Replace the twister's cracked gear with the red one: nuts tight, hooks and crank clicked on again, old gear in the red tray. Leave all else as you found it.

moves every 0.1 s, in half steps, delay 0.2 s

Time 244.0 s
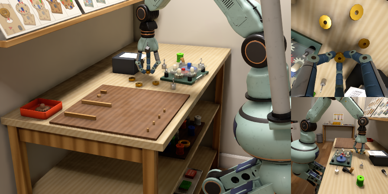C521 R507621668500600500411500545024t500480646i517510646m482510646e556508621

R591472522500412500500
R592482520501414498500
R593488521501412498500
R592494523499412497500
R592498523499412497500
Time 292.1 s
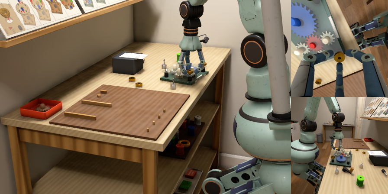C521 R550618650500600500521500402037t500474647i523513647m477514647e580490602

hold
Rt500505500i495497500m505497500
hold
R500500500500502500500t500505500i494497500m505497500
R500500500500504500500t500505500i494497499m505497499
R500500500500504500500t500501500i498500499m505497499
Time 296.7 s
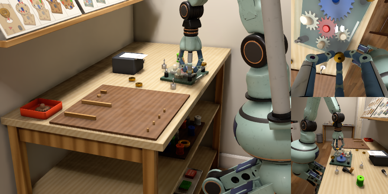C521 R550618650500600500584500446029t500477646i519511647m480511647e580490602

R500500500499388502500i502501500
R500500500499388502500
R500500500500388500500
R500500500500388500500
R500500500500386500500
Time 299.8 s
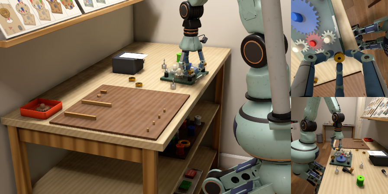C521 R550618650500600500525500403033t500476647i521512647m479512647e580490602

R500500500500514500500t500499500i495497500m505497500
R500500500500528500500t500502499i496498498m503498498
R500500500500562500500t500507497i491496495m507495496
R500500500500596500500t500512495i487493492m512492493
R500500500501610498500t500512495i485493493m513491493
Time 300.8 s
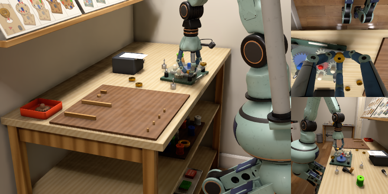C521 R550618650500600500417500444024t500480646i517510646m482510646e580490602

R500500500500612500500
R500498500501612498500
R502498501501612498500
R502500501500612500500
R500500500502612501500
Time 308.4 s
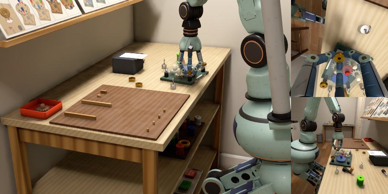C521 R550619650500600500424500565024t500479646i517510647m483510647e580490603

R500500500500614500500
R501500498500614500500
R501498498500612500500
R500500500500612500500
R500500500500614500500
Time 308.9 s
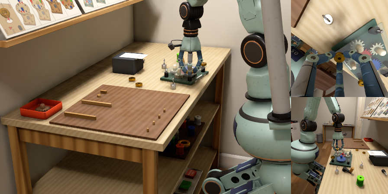C521 R550619650500600500520500598024t500480646i517510647m483510647e580490603

R500498500501614498500
R500500500501614498500
R500500500500614500500
R500498500502614501500
R500500500503612499500
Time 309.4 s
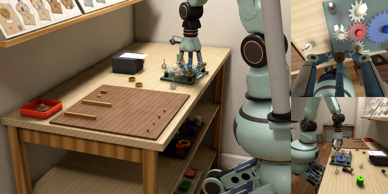C521 R550619650500600500596500528024t500480646i517510646m483510646e580490603

R500500500500614500500
R500498500500604500500
R500500500500564500500
R500500500500524500500
hold
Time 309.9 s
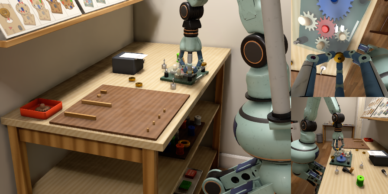C521 R550619650500600500576500435024t500480646i517510646m483510647e580490603

hold
R500498500500498500500t500508497i490494495m510493495
R500498500500496500500t500503499i496498499m503498499
R500500500500486500500t500499500i501501500m499501500
R500500500500470500500t500497500i503502500m498502500
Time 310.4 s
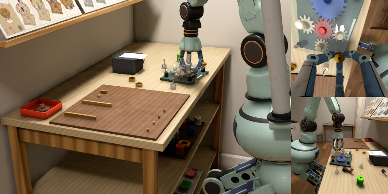C521 R550619650500600500573500432025t500479646i517510647m482510647e580490603

R500500500500436500500t500495500i505502500m496503500
R500500500500404500500i504501500
R500500500500388500500t500498500i503501500
R500500500500388500500
R500500500498388499500i501501500
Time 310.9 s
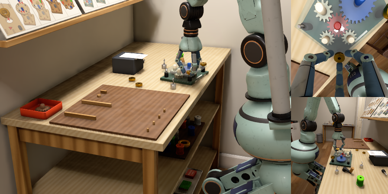C521 R550619650500600500599500483035t500474647i522512647m478513647e580490603

R500500500498386499500
R500500500499388502500t500499500
R500500500499388502500
R500500500500388500500
R500500500500388500500
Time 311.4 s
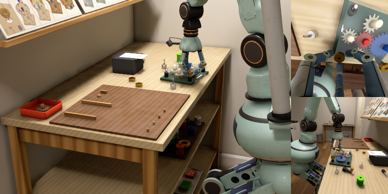C521 R550619650500600500562500579037t500474647i523513647m477513647e580490603

R500500500500386500500
R500500500498388499500
R500500500498388499500
R500500500500388500500
R500500500499386502500
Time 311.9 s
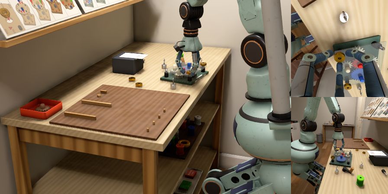C521 R550619650500600500460500592037t500473647i523513647m477513647e580490603

R500500500500388500500
R500500500500390500500
R500500500498386499500
R500500500500386500500
R500500500500388500500
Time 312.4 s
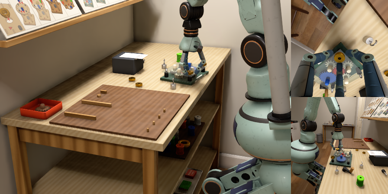C521 R550619650500600500400500508037t500473647i523513647m477513647e580490603

R500500500500388500500
R500500500500388500500
R500500500500386500500
R500500500500388500500
R500500500500388500500
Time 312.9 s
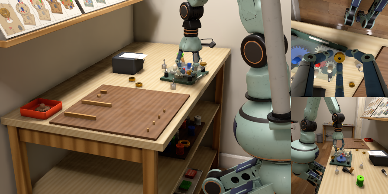C521 R550619650500600500445500416037t500473647i523513647m477513647e580490603

R500500500500396500500
R500500500500436500500
hold
R500500500500498500500
hold
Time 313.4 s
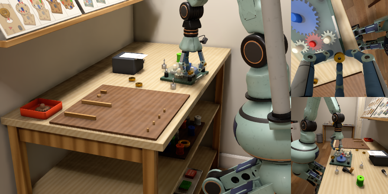C521 R550619650500600500525500403037t500473647i523513647m477513647e580490603

Rt500505500i495497500m505497500
hold
R500500500500502500500t500505500i495497500m505497500
Rt500505500i495497500m505497500
R500500500500504500500t500501500i499499499m502499499
R500500500500514500500t500505498i493496497m508495496
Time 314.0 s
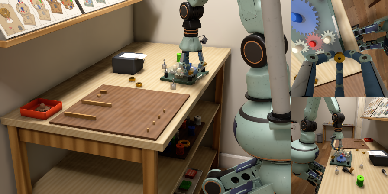C521 R550619650500600500524500403028t500478647i519511647m481511648e580490603

R500500500500528500500t500509495i487493493m513492492
R500500500500562500500t500512494i483492491m516490491
R500500500500596500500
R500498500500608500500
R500498500500612500500i485492492
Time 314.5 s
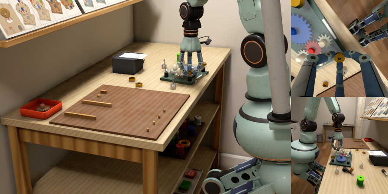C521 R550619650500600500488500401024t500480646i517510646m483510647e580490603

R500498500500610500500
R500498500500612500500
R500498500500612500500
R500498500500610500500
R500498500500610500500
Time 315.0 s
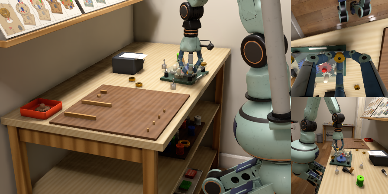C521 R550619650500600500407500463024t500480646i517510646m483510647e580490603

R500498500500612500500
R500498500500614500500
R500498500500612500500
R500498500500612500500
R500498500500610500500
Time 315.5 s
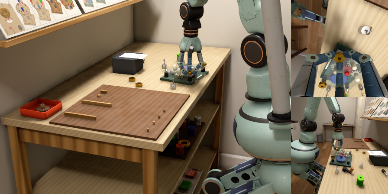C521 R550619650500600500422500563024t500480646i517510646m483510647e580490603

R500498500500612500500
R500498500500614500500t500509496i486495493m512490493
R500498500500612500500t500507497i487498495m509489495
R500498500500612500500i486500495m508488495
R500498500500612500500i486501495m507487495
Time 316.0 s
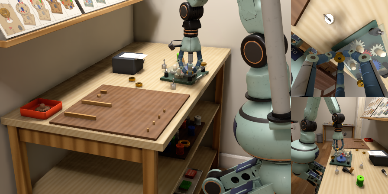C521 R550619650500600500517500598024t500480646i519507646m485513646e580490603

R500498500501612498500t500509497i484500495m508486494
R501500498501610498500t500510496i483500494m509483493
R502500496500612500500t500512495i484498493m509480492
R501500498500612500500m508479492
R501500498500604500500i482500493
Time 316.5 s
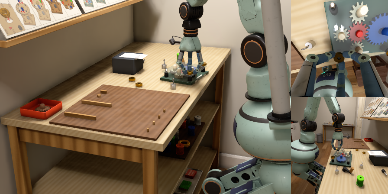C521 R550619651500600500595500533024t500479646i517508646m486514646e580490603

R499500497500564500500i481504493m508479491
R498500499501524498500i483501494
Ri481501493
hold
Rt500509496i488497495m510491494
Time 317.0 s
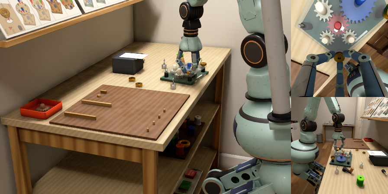C521 R550619650501600500596499473024t500479646i518508646m484511646e580490603

Rt500503499i495500499m503495499
R500500500500500500500t500499500i501500500m499500500
Rt500497500i502502500m497501500
R500498500t500495500i504503500m495502500
R498484499500498500500t500493500i506506500m493502500
R492468498500490500500t500496500i504505500
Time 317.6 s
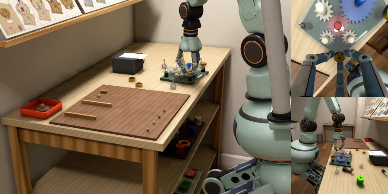C521 R550619650501600500596499473029t500477646i520508647m482513647e580490603

R472468494499460502500m497500500
R450480491499426502500
R434492492500404500500
R429500489500394500500
R424506489500388500500
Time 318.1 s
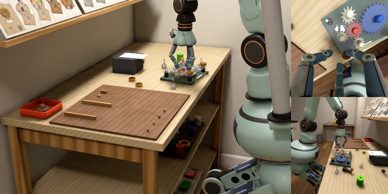C521 R542612649500600500599500513040t500472647i525514647m476514647e581489600

R427510488497388501500
R425512487497386501500
R424512489499386502500
R427514488499388502500
R427516488499386502500
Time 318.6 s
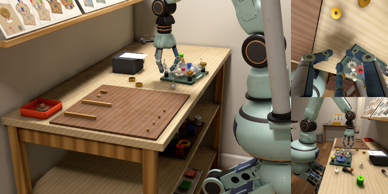C521 R521614646501600500535500594040t500472647i525514647m476514647e572494604

R429518489499388502500
R429518489499392502500
R438514489499418502500
R452512492499448502500
R472508496499474502500
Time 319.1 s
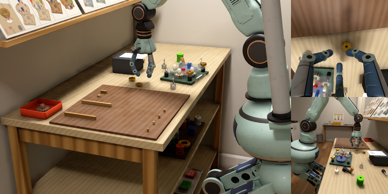C521 R501619643501600500437500578040t500472647i525514647m476514647e560501608

hold
hold
hold
hold
R500520500
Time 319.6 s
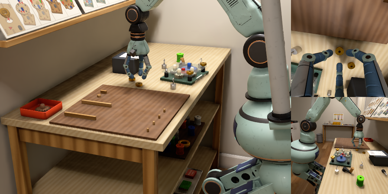C521 R496620642500600500425500566040t500472647i525514647m476514647e555504609

R500540500
R500542500
R500532500
R501520498
hold
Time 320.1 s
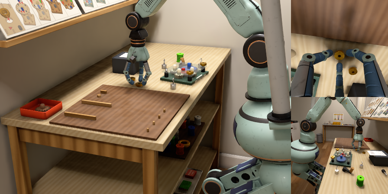C521 R496627642500600500425500566040t500472647i525514647m476514647e553506611

hold
hold
Rt500505500i496498500m505497500
hold
Rt500505500i496498500m505497500
Rt500505500i495498500m505497500
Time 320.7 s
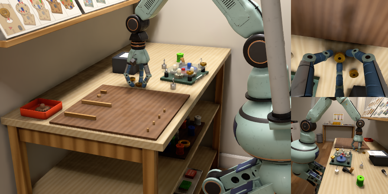C521 R496629642500600500425500566036t500474647i523513647m478513647e552507611

Rt500505500i496498500m505497500
Rt500505500i496498500m501499499
Rt500502498i496498498m505497497
Rt500506497i491495496m510494495
Rt500507496i490494494m512493494
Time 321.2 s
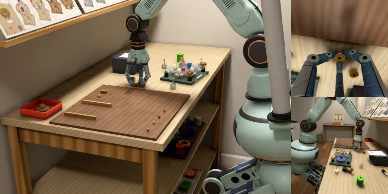C521 R496629642500600500425500566027t500479647i519511647m481511647e552507611

Ri491495495m511494495
R501490503500494500500i491495496
R504470505500484500500
R511460508500460500500
R523462517500424500500
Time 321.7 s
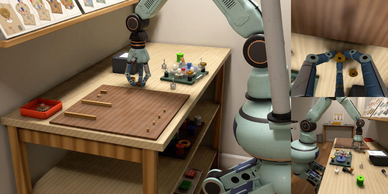C521 R496627642500600500423500563025t500480646i519510646m483510646e552507611

R531470523501402498500t500508497i489495495m510493495
R534476525501396498500t500509497i488495495m511492495
R535480528500396500500t500510496i486494494m512491494
R537484529498396499500m513491493
R537486529498398499500
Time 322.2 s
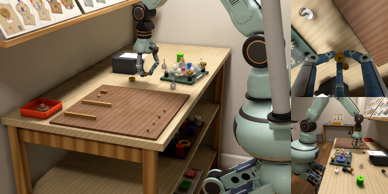C521 R504619648500600500401500489025t500480646i518510646m483510647e559502610

R539488528501398498500i487493494
R539490528501396498500
R537490529500398500500
R538490530500396500500
R538492530500398500500
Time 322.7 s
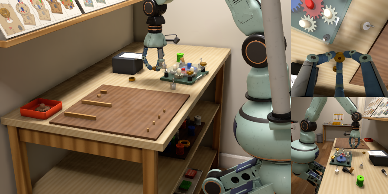C521 R515615656500600500455500411024t500480646i518510646m483510646e565499611

R537492529500408500500
R536494526500426500500
R526496519501450498500
R513498509
Rt500509496i489494495m511493494
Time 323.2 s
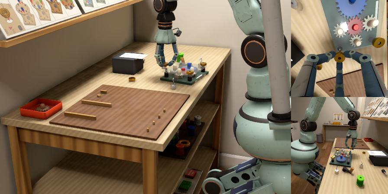C521 R525613663500600499534500406024t500480646i518510646m483510646e569497612

R500500500500500500500t500507497i491496496m509494496
hold
hold
R499510502
R499520502
R498522499
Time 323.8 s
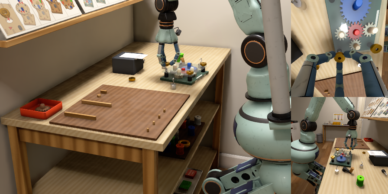C521 R525613664500600500539500408025t500480646i518511646m482510647e570497612

R498516499
R500508500
hold
hold
R500500500500534500500
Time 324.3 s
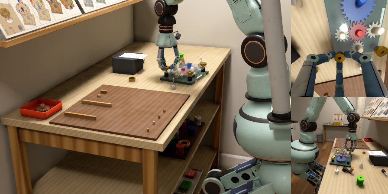C521 R525618664500600500539500408025t500480646i518511646m483510647e568498614

R500500500500568500500
R500500500500590500500
R500500500500602500500t500508496i489495495m510492494
R500500500500608500500t500509496i488494494m512491494
R500500500501610498500t500510496i486493494m513490493
